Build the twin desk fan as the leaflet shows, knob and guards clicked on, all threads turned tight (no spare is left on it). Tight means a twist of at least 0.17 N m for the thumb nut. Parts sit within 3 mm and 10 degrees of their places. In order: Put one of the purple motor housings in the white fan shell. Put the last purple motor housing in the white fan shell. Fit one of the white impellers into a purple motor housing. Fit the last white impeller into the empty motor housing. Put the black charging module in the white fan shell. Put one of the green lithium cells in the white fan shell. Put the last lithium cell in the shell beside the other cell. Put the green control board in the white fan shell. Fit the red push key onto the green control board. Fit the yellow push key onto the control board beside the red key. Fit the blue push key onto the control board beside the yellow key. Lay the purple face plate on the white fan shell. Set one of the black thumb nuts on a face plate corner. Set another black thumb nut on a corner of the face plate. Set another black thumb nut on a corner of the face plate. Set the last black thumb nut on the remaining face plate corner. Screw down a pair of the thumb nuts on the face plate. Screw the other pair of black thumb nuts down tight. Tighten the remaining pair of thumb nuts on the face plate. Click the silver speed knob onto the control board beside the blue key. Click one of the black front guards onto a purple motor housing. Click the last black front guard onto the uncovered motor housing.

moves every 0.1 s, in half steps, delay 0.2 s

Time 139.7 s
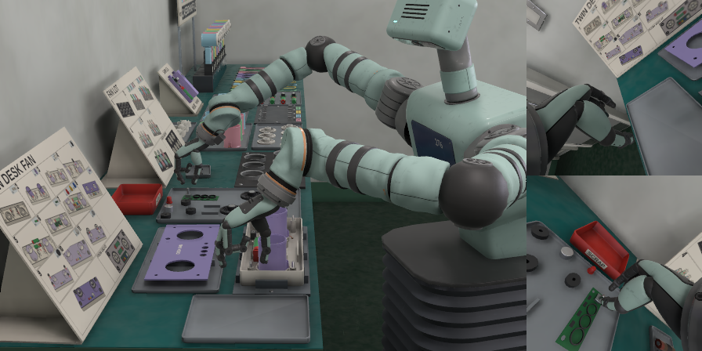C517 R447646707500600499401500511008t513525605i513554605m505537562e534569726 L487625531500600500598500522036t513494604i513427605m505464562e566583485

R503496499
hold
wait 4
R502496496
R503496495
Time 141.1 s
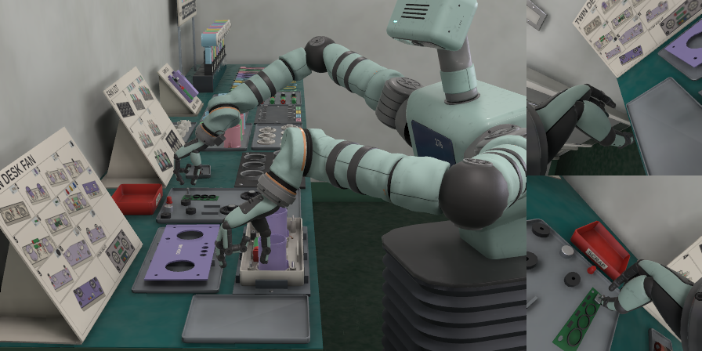C517 R446646706500600500401500510008t513525605i513554605m505537562e533569726 L487625531500600500598500522036t513494604i513427605m505464562e566583485

R503522499
R502524501
R503518499
R503508499
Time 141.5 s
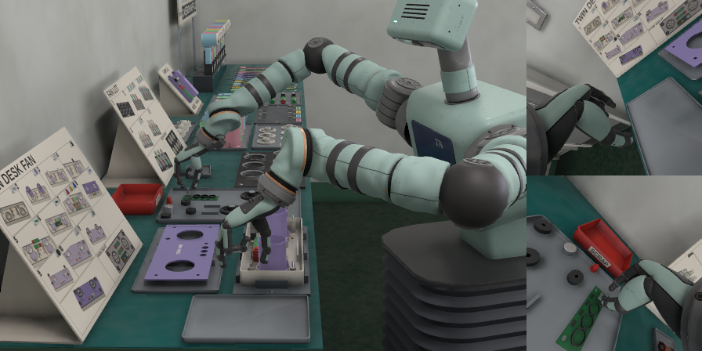C517 R446650706500600500401500510008t513525605i513554605m505537562e532571725 L487625530500600500598500522036t513494604i513427605m505464562e566583485

hold
hold
Rt500504500i500498500
Rt500506500i500496500
Ri500495500
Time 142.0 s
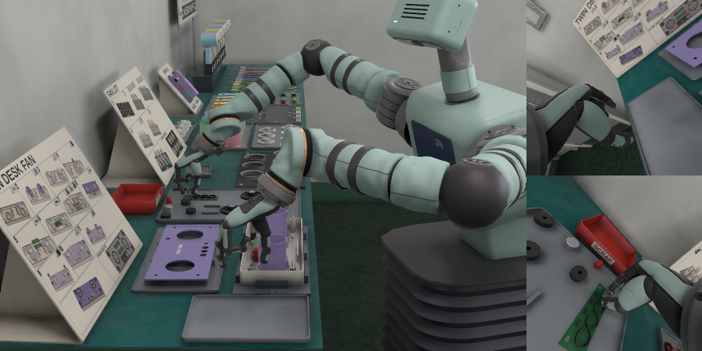C517 R447652706500600500401500510008t513525605i513554605m505537562e531571725 L487625531500600500598500522036t513494604i513427605m505464562e566583485

Rt500505500i501495500
Rt500505500i501495500
Rt500505500i501495500
Rt500501500
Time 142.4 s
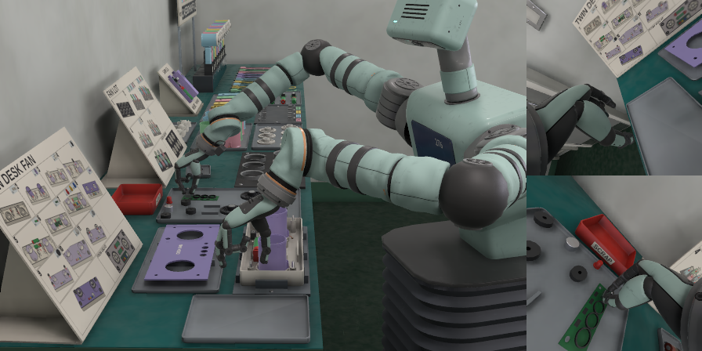C517 R446652706500600500401500510000t513531605i513549605m505537562e531571725 L487625531500600500598500522036t513494604i513427605m505464562e566583485

Rt500505498i500495498m500500499
Rm500500497
R503498499t501508498i501494498
Rt500507498m500500497
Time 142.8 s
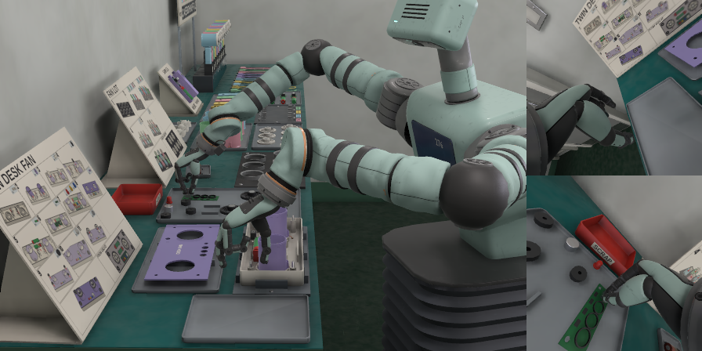C517 R446652706500600500401500510000t513532605i513547606m505537562e531571725 L487625530500600500598500522036t513494604i513427605m505464562e566583485

hold
hold
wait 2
R503480499
R504458497500502500500
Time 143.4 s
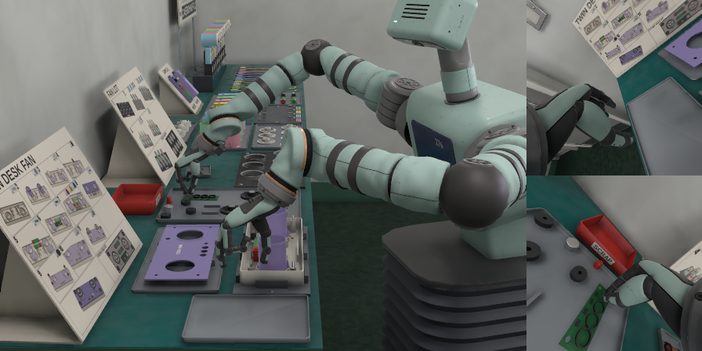C517 R447652706500600500401500510000t513533605i514547606m505537558e531571725 L487625530500600500598500522036t513494604i513427605m505464562e566583485

R512432486500506500500
R524414470500514500500
R543408441500528500500
R562412415500540500500
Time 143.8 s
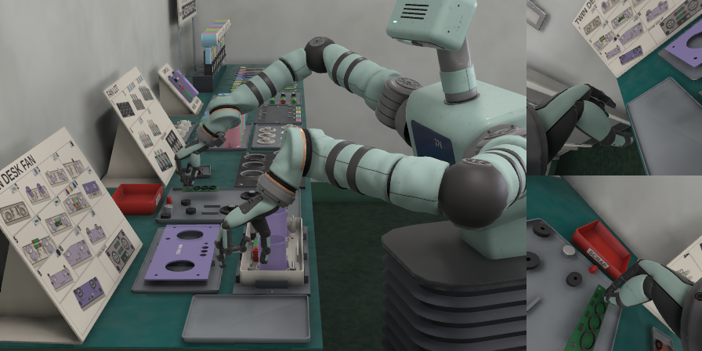C517 R447644705500600500401500512000t512533605i514547606m505537558e534569727 L487625531500600500598500522036t513494604i513427605m505464562e566583485

R572436400501546498500
R575464392501550498500
R576484391501552498500
R577494393501552498500e431458420
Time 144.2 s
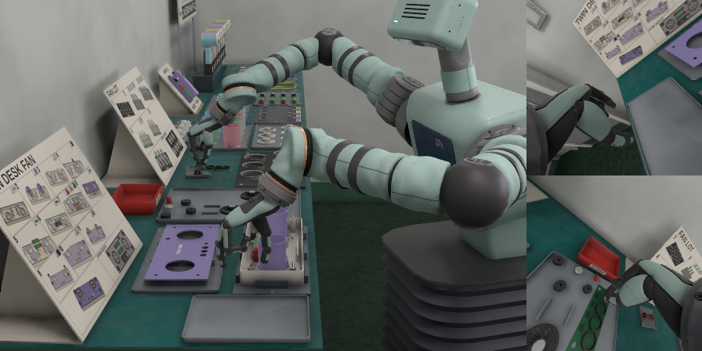C517 R459627689499600499408499538000t512533605i514547606m505537558e537564727 L487625531500600500598500522036t513494604i513427605m505464562e566583485

R579496394499552497500
R580496393499552497500t502506498m500500499
R578498392501550498500
R578498392501550498500
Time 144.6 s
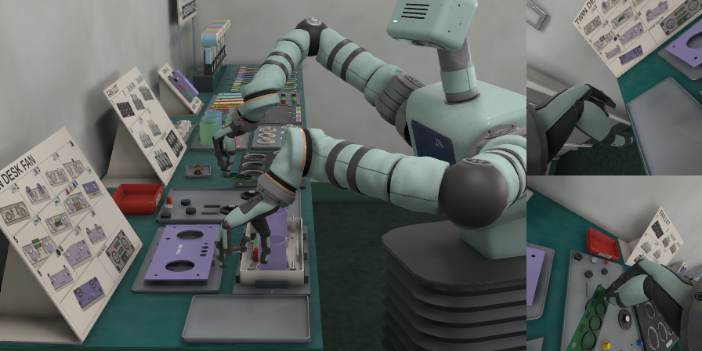C517 R475626665499600499429500570000t512533605i514547606m505537558e525556712 L487625530500600500598500522036t513494604i513427605m505464562e566583485

R577498393499552497500
R579498394499552497500
R579500394499552497500
R577500398498550499500
